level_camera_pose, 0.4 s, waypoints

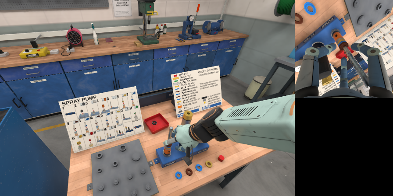R 112 515 332, -37 87 32, -66 -49 56, 44, tips 0 -31 147, 26 15 147, -26 15 147. Base. Camera 669, 0 62 78, 100 0 0
R528629333463587532434451556044t500500500i500500500m500500500 B500500500

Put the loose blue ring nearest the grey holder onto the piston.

R538626319473593524432464564046t500499500i501501500m499501500
